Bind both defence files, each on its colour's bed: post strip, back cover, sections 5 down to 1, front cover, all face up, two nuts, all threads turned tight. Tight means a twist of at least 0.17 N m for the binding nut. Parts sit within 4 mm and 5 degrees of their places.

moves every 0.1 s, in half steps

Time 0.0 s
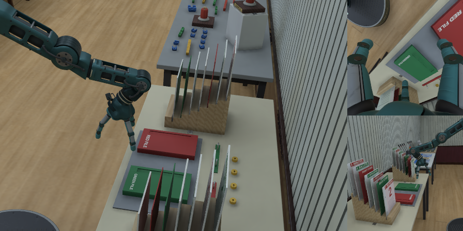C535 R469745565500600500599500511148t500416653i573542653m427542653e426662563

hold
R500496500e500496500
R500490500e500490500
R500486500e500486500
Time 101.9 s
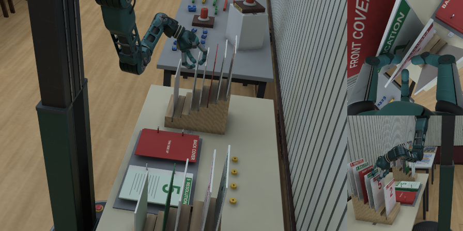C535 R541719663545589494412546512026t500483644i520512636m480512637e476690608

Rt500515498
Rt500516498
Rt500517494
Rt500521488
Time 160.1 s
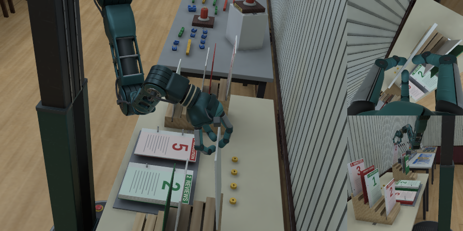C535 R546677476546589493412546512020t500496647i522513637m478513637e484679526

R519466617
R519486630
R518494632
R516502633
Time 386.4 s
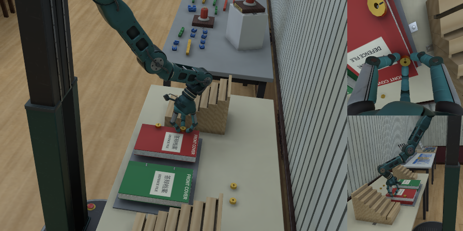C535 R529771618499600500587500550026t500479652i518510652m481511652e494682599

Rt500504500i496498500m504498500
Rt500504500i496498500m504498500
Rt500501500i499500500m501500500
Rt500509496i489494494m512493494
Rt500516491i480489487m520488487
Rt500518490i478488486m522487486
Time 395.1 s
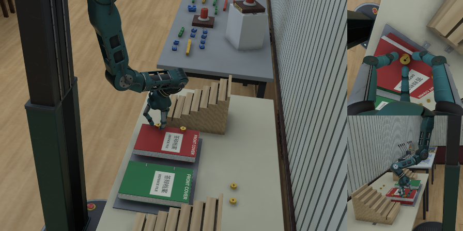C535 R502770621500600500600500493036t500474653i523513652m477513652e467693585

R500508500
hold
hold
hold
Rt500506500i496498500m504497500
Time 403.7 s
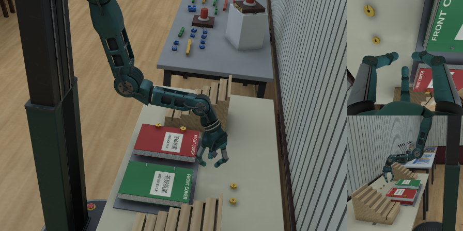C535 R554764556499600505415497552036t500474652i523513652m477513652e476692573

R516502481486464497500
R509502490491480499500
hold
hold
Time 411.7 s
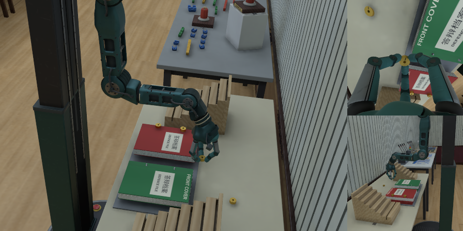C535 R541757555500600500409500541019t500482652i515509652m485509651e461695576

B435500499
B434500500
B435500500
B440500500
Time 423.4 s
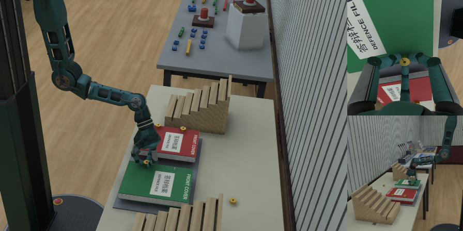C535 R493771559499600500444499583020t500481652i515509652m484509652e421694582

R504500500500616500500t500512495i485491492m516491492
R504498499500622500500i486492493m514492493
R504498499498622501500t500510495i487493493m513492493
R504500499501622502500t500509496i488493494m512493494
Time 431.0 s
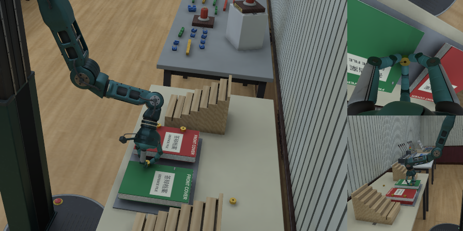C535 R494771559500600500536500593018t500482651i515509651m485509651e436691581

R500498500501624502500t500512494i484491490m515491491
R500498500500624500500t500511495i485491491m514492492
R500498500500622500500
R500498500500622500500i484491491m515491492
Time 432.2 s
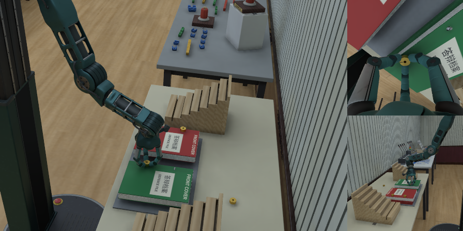C535 R494771559499600500511500401019t500482651i515508651m485509651e443687568

R500500500499622498500
R500500500499624498500
R500498500500622500500
R500498500500618500500
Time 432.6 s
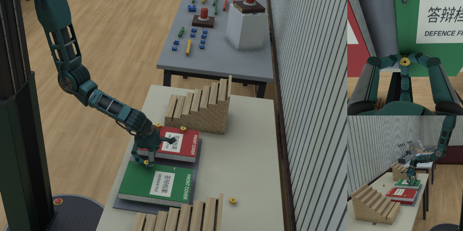C535 R494771559499600500430499429019t500482651i515509651m485509651e428692574

R500500500497614499500
R500500500497606499500
R500498500499594498500
R500500500499584498500t500511495i485491491m514492492
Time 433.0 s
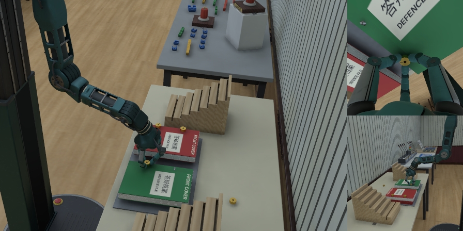C535 R494771559499600500400499494019t500482651i515508651m485509651e418694580

R500500500499568498500
R500498500499538498500
hold
hold
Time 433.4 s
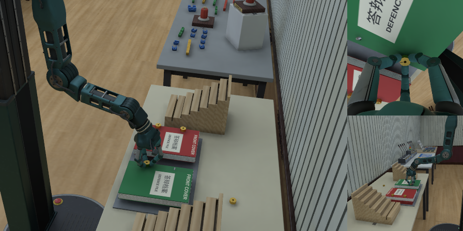C535 R494771559500600500401500517019t500482651i515509651m485509651e416694582

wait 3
R500496500
hold
hold
R500496500500494500500t500509496i487492493m512493494
R500496500500482500500t500504499i495497498m505497498
R500496500500462500500t500499500i501500500m499500500
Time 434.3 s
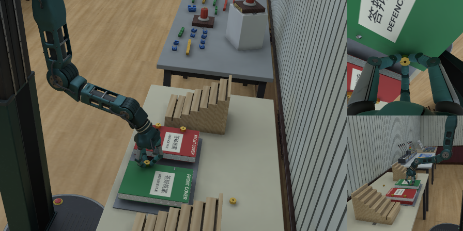C535 R494771559500600500401500512019t500482651i515509652m484509651e416694581

R500494500500442500500
R500496500501420502500t500498499i501501499m499501499
R500498500501406502500t500498499i501501499m498501499
R502500499502394499500t500497500i502501500
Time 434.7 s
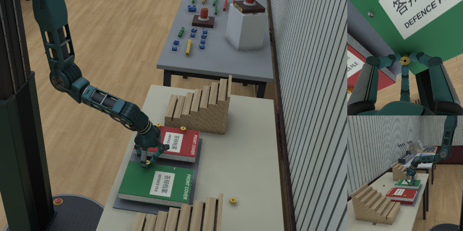C535 R493770559499600499408499460024t500479651i518510652m483510651e420694579

R502500499502384499500t500498500
R501500497500378500500m499501501
R499500498500378500500t500499501i502501500m498501501
R499500498501378502500t500498501i503501500m498501501
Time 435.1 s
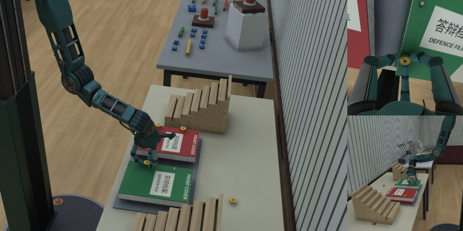C535 R494770559500600499471499404028t500477651i519511652m481511651e433691572

R500500500501378502500m498501501
R501500502501376502500i502501501m498501501
R501500502501378502500
R500500500501378502500
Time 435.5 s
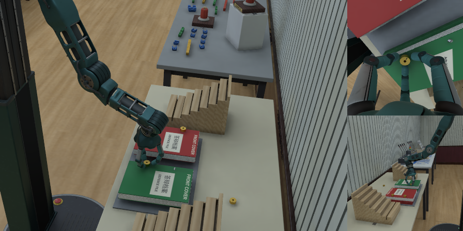C535 R494770559500600500555500417032t500476652i521512652m479512652e448685568

R500500500501378502500
R501500502500378500500
R501498502500378500500
R499498503500378500500
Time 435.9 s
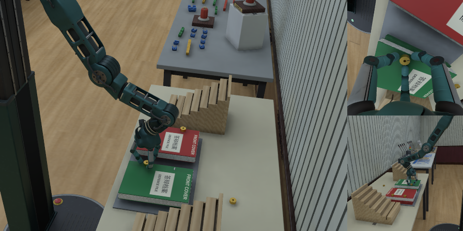C535 R494770559500600500600500490033t500476652i522513653m479512652e455682572

R499500503500378500500
R498502501498378501500
R500500500498378501500
R500500500500378500500
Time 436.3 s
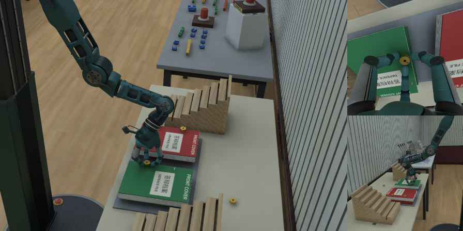C535 R494770559500600500570500571033t500476652i522513653m479512652e446687579

R498500501500378500500
R498500501500378500500
R498500501500378500500
R497500499501380497500
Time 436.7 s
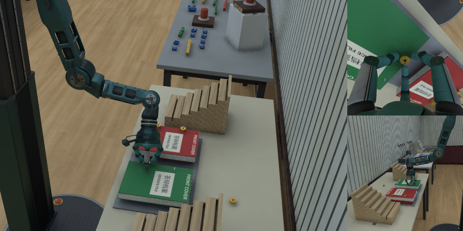C535 R494770560499600500489500599033t500476652i522513653m479512652e430692582

R497500499501382497500
R498502501501392497500
R500502500499406498500
R499502498500418500500
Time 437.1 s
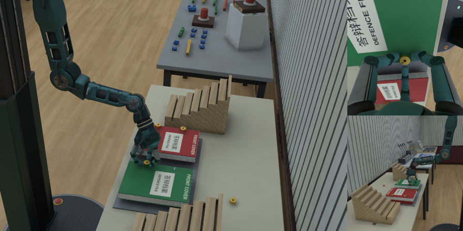C535 R494770560499600500422499563033t500476652i522513653m479512652e418694582

R501502497500436500500
R501500497499466498500
hold
hold
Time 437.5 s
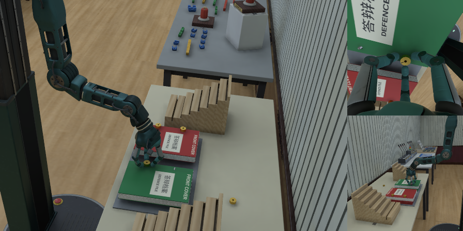C535 R494771559500600500407500538033t500476652i522513653m479512652e416694582

hold
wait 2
R500502500
hold
R500502500
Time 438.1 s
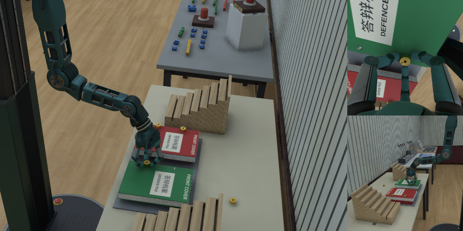C535 R494771559500600500407500538033t500476652i522513653m479512652e416694582

hold
hold
R500500500500508500500t500501501i498499500m502499500
R500500500500518500500t500504501i495497500m504498500
R499500503500538500500
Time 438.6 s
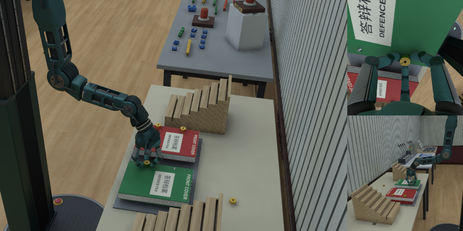C535 R494771559500600500410500543030t500477653i520512653m480512653e416694582

R500500500500558500500t500502499i498499499m502499499
R500500500500578500500t500508497i491495496m509495496
R500500500500594500500t500513494i485491492m515491492
R503500501500608500500t500518492i479488488m521488488
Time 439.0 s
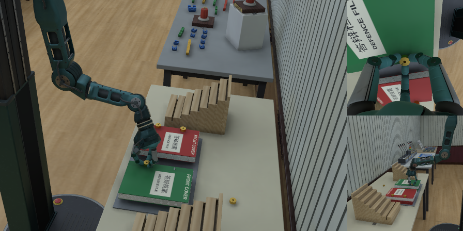C535 R493771559499600500444500583020t500481652i515508651m484509651e421694582

R503498501500616500500
R502498499500620500500t500515493i483490490m517490490
R502498499500622500500t500513494i485491492m515491492
R502498499500624500500i486492493m514492493
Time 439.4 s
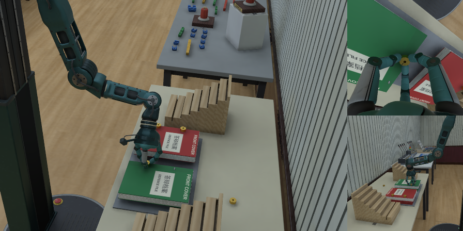C535 R494771559500600500526500597018t500482652i514508651m485509651e436691581

R502498499501624502500t500511495i487492493m513492493
R500498500501622502500i488493493m512493493
R500498500501622502500t500510496i489493494m511493494
R500498500500622500500t500509496i490494495m511494495
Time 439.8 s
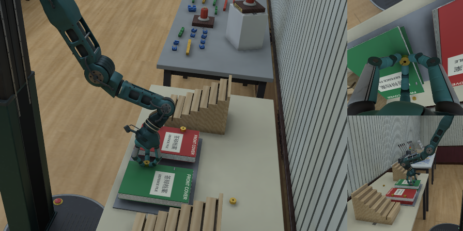C535 R494771559500600500591500541019t500481652i514508651m485509651e451684576

R500498500500622500500m510494495
R500498500500624500500i491494495
R500500500500622500500t500509496m509494495
R500500500502622499500t500508497i492495496m509494496
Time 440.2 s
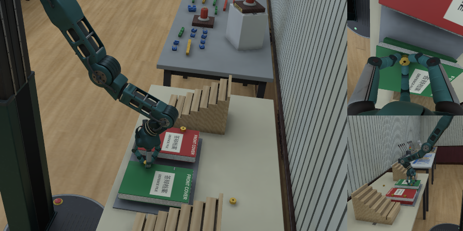C535 R494771559499600499589500455019t500481652i515508651m484509652e455681569

R500498500502622499500m509495496
R500498500500622500500
R500500500499622498500i493495497m508495496
R498500501499622498500t500507497i494496497m507495497
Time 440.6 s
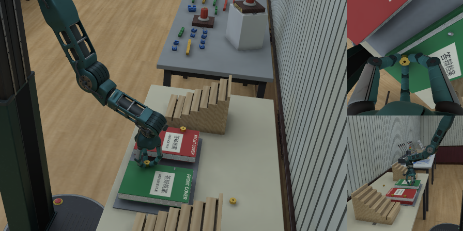C535 R494771559499600499522500402019t500481652i515508651m484509652e443687568

R498500501499622498500t500506497i495496497m506496497
R500500500500622500500i495496497m506496497
R500500500500622500500i495497497m505496497
R500500500499620498500m506496497
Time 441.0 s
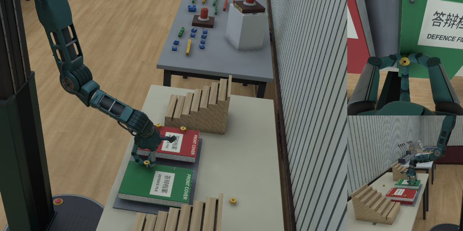C535 R494771559499600500438499421020t500481652i515509651m484509652e428692574

R500500500499616498500i494496497m507495496
R501498502499606498500t500508496i492495496m509494495
R500498500499592498500t500509496i491494495m510494495
R500500500499584498500i491494495m510493495
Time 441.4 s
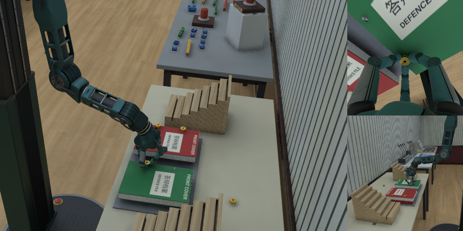C535 R493771559499600500401499486019t500481652i515509651m484509652e418694580

R500498500499568498500t500508497i492494496m509494496
R503498501499538498500t500506497i494496497m507495496
Ri494496497
Ri494496497m506495497
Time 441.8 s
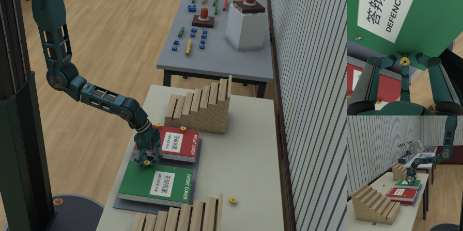C535 R494771559500600500402500517020t500481652i515509651m484509652e416694582

Ri494495497m506495497
R500498500500498500500t500504499i496497498m504497498
R500498500500490500500t500501500i499499500m501499500
R500498500501476502500t500499500i501500500m499500500
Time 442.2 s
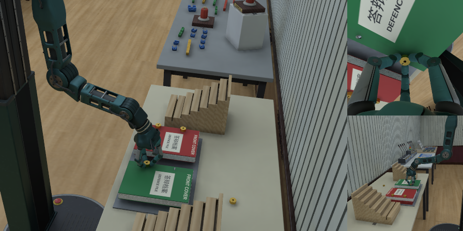C535 R494771559500600500401500512021t500481652i516509652m484509652e416694582

R500498500501456502500t500498500i501501500m499501500
R500498500500436500500i502501499m498501499
R500500500500416500500t500497500m498501500
R500500500500402500500i502501500m497502500
